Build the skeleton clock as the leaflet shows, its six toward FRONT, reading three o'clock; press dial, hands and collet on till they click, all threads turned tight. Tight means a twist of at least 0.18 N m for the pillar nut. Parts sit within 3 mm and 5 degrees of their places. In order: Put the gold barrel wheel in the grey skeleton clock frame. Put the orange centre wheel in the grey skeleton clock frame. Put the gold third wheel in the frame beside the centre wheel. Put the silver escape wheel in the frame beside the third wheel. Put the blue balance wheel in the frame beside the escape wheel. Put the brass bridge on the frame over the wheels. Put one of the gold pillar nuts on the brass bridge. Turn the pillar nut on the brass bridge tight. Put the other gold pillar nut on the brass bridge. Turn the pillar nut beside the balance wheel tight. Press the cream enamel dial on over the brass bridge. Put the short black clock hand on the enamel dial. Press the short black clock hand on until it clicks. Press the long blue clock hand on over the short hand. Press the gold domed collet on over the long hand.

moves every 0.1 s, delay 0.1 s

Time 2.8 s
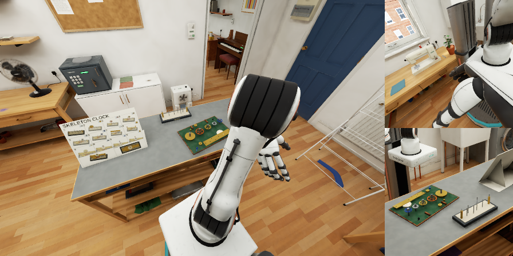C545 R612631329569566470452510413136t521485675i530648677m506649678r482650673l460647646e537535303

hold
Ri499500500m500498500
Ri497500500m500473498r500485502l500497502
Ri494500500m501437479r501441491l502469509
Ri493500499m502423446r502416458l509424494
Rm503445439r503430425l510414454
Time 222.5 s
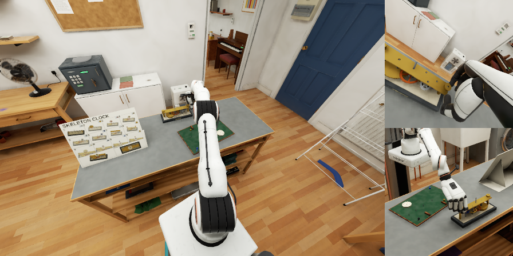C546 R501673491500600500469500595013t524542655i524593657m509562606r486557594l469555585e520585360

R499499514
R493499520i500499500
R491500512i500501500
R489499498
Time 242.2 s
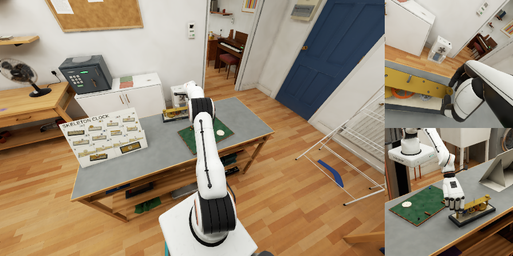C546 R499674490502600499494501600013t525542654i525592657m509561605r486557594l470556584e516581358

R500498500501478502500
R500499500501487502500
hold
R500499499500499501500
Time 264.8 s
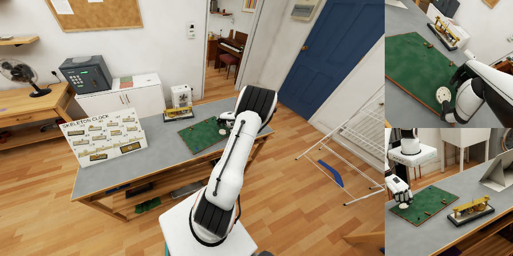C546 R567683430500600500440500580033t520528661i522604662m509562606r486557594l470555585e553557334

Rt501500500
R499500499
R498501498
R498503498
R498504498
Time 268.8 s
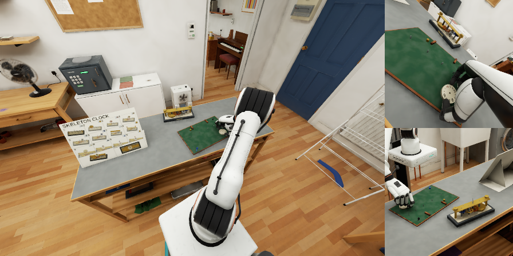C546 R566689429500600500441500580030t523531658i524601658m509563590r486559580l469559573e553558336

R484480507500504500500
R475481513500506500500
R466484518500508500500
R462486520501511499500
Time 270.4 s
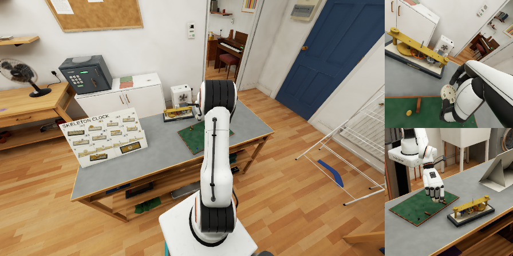C546 R516671457500600499500501600030t523531658i524601658m509564589r485560580l469560572e523552337

R473492513501511500500t502512496i501490497r500501499
R470491516500513499500
R464489520500515499500
R459488522501516499500
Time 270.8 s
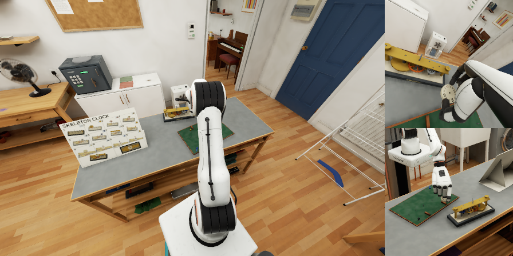C546 R502668465500600499519501598030t524531658i523602658m509564589r486561579l469560572e515556340

R458488522501516499500
R458488523501515499500
R459488522501513500500
R461490520500511500500
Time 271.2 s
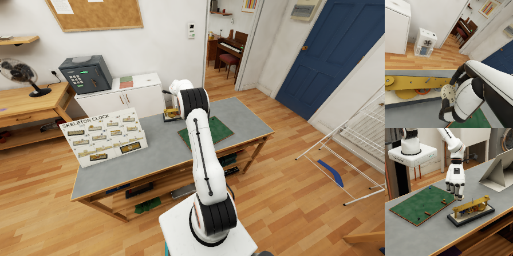C546 R485663475500600500540500592030t524531658i523602658m509564589r486561579l469560572e504567347

R467492517500509499500
R473495514500506499500
R480499510501504500500
R487501507
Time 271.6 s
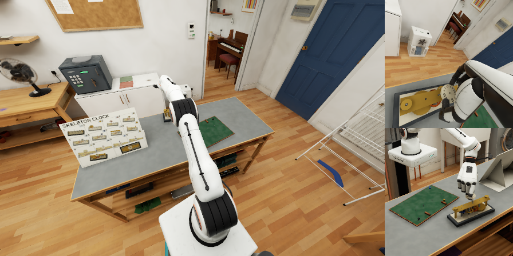C546 R472661481501600500550500587030t524531658i523602658m509564589r486561579l469560572e496582354

R493501503
hold
hold
hold
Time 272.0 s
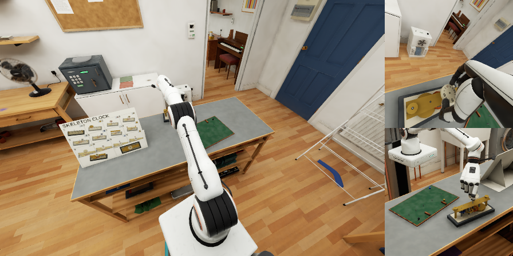C546 R470661482500600500550500587030t524531658i523602658m509564589r486561579l469560572e495584355

hold
R501499499
R502499499t499512496
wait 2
R500499499
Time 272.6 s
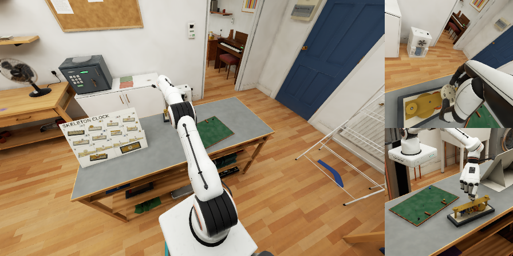C546 R471662482500600500550500587030t523531658i523602658m509564589r486561579l469560572e495584355

hold
R500500499500501500500
R501501498501502501500
R501503497501503501500
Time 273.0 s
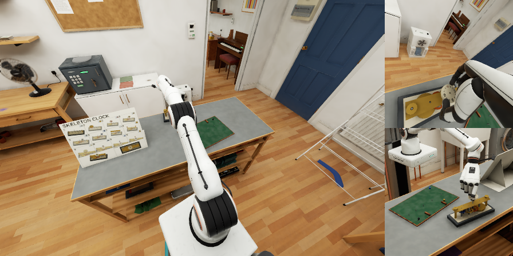C546 R471662482500600500551500586030t523531658i523602658m509564589r486561579l469560572e495584355

R501504498
R500505499
R500505499
R501499499
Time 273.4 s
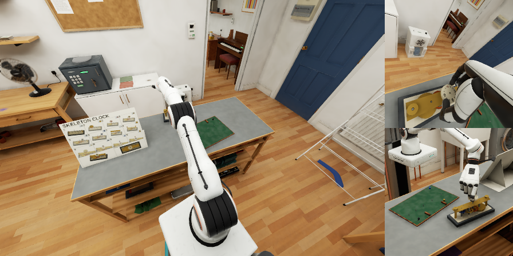C546 R471664482499600501553499585030t522531658i523602658m509564589r486561579l469560572e495584355

hold
hold
hold
R501498499
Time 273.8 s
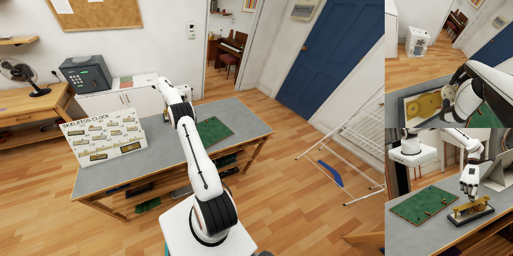C546 R471664482499600501553500585030t522531658i523602658m509564589r486561579l469560572e495584355

hold
R501497499
R501495499
R500493499
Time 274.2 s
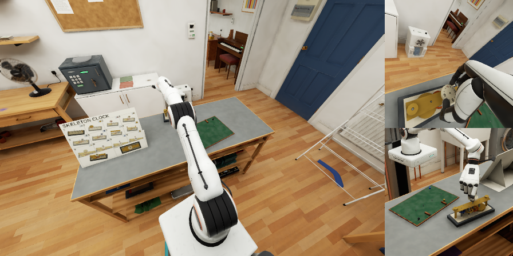C546 R471663482500600501553499585030t522531658i523602658m509564589r486561579l469560572e495584355

R500494499
hold
hold
hold
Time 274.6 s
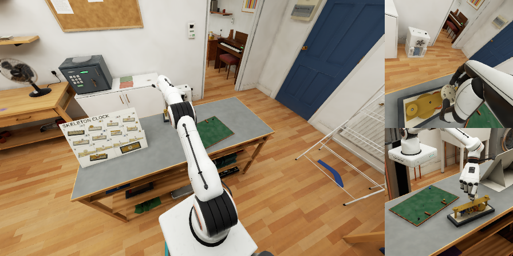C546 R471662482499600501553500585030t522531658i523602658m509564589r486561579l469560572e495584355

R501500498501501500500
R501501498501501501500
R500503498501501501500
R500504499
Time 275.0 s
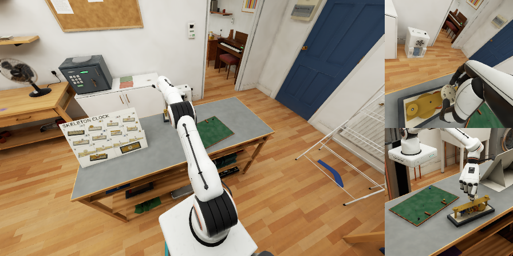C546 R471663482499600502554499584030t522531658i523602658m509564589r486561579l469560572e495583354

R500504499
R501505499
R501505499
R501505498
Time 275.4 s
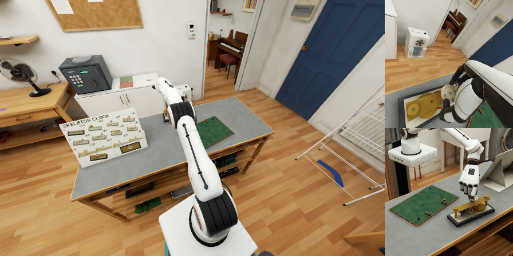C546 R471665482499600502554499584030t522531658i523602658m509564589r486561579l469560572e495584354

R501504499
R501504499
R501505499
R501505499
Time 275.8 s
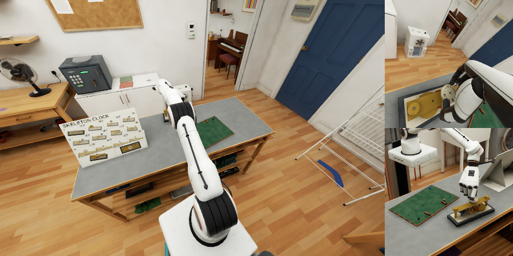C546 R471667482499600502554499584030t523531658i523602658m509564589r486561579l469560572e495584355

R500505499
R500505499
R501505499
R501504499
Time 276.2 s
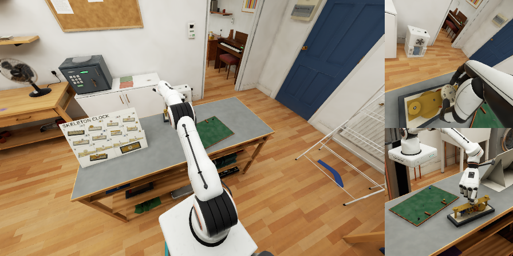C546 R471670482499600502554499584030t523531658i523602658m509564589r486561579l469560572e494585355

R501504499
R501505499
R501504499
R501503499
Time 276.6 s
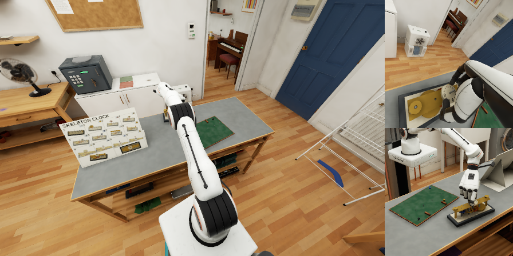C546 R471672482499600502554499584030t523531658i523602658m509564589r486561579l469560572e494586355

R501499499t501513496
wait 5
R500501499
R500504499
R501506499
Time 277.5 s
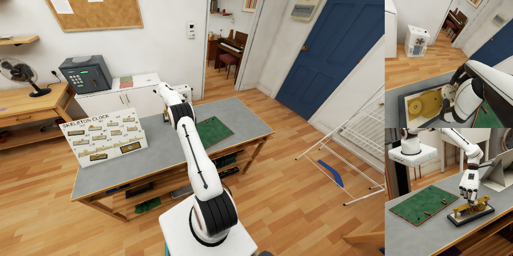C546 R471672482499600502554499584030t523531657i523602658m509564589r486561579l469560572e494586355

R501508499
R501509499
R501510499
hold
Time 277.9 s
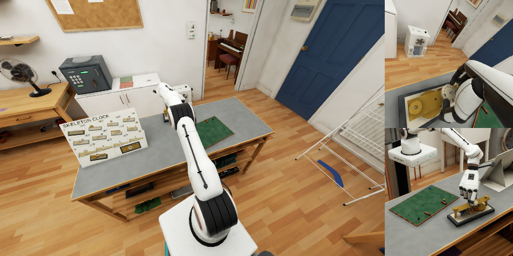C545 R471673482499600503554498584031t523531657i523602657m509564589r486561579l469560572e494587356

R501509498
hold
hold
R501510498
R501512498
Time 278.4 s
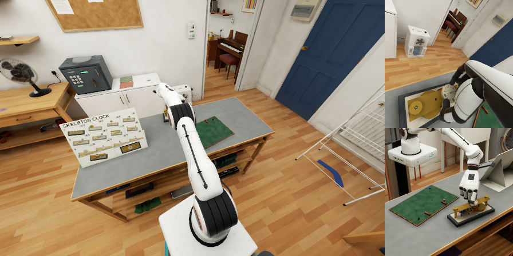C545 R471673483499600503554498584031t523531656i523602657m509564589r486561579l469560572e494587356

hold
hold
hold
R501512498
R501513498
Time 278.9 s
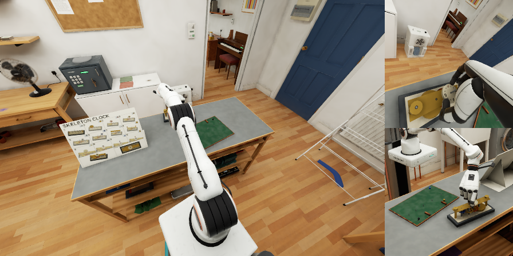C545 R470674483499600503554498584031t523531656i523602657m509564589r486561579l469560572e494587356

Rt501511499i502489496
R502511498
hold
hold
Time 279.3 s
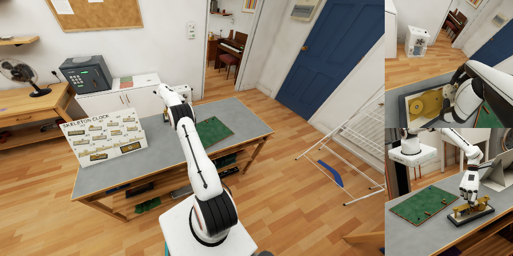C545 R471674483499600503554498584030t523532655i523601657m509564589r486561579l469560572e494587356

R501505498
R501500498
R501499498
hold
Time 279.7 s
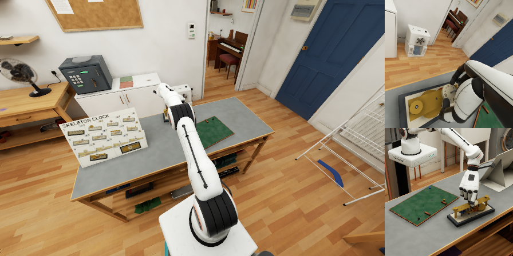C546 R471674482499600502554499584030t524532656i524602657m509564589r486561579l469560572e494587356

hold
Rt500505499i501494498
R501499499t500500499i500499500
Rt500499501i500501502
Rt498499504i499502504
Rt498500503
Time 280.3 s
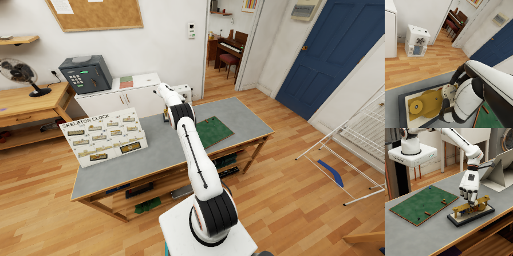C546 R471673482499600502554499584032t524530657i524603658m509564589r486561579l469560572e494586355

hold
Rt498500502
Rt497500502
R502501499t499500500i500499498
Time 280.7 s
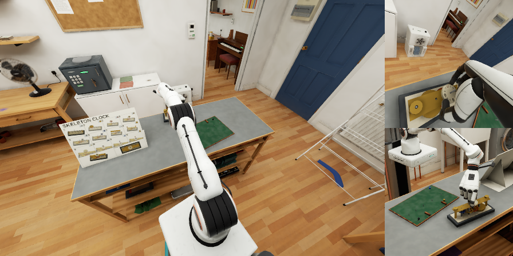C546 R471673482499600502554499584032t523531659i523604661m509564589r486561579l469560572e494586356

R502495499
R504487498
R512480497501496500500
R522480496500492500500t501500499m500499502r501499502l500499502
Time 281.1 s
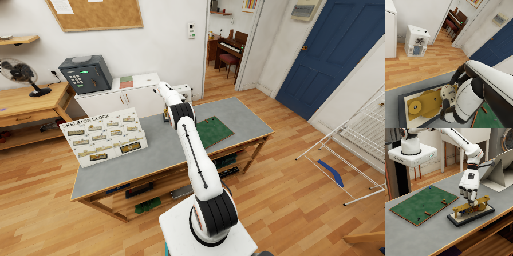C546 R472669482499600502554499584032t522530659i523603659m509564589r486561579l469560572e496582354

R535486495500487500500m500499507r501498506l500497504
R542492494500483500500m500497511l500497508
R545496492499480501500t500499500i500500501m500498511r499498509l501499504
R545497492499478501500m500500508l502497505
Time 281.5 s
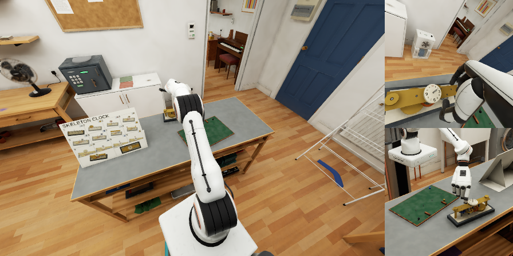C546 R487665480499600502534499594030t523530658i523603659m509562598r487559585l468557578e507568349

R541498493500479500500m500501505r499499507l502498504
R535498494500482500500r500500503
R531498495500483501500r500500503l500500502
R530498496500483501500m500500501l500501502
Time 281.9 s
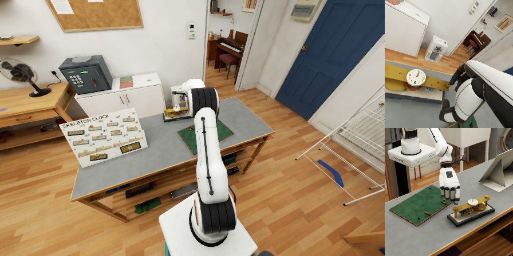C546 R503664477499600501504499600031t523530658i523603660m509562605r486557592l470555583e518563347

R529499495500484501500
R529500495500483500500
R529500495500483500500
R530500495499482501500
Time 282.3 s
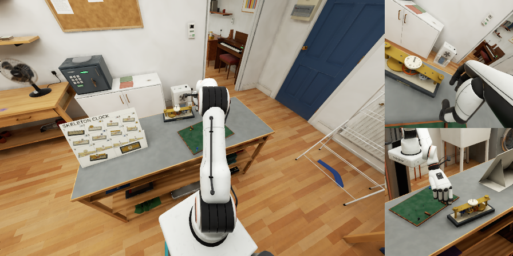C546 R516664475500600501479499598031t523530658i523603660m509562605r486557594l470556585e526563347

R534501495499479501500
R538503494500477501500
R542508493500475501500
R547512492499473501500
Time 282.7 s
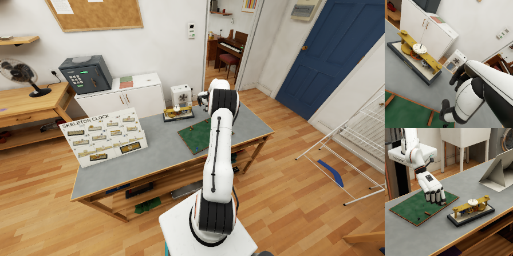C546 R531666473500600501449500586031t523530658i523603660m509562605r486557594l470556585e538570351

R544518493499476501500
R539523493499479501500
R527526494499484501500
R517526496499488500500
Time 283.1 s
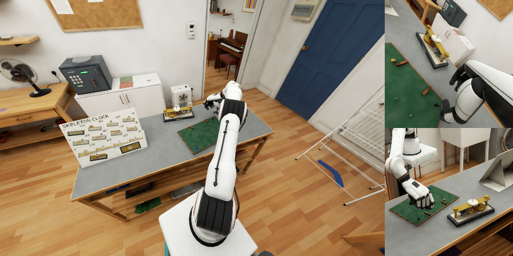C546 R549674471500600501423500563031t523530658i523603660m509562605r486557594l470556585e549588358

R509523497499492500500
R504518498499496500500
R501509498500499500500
R500502498
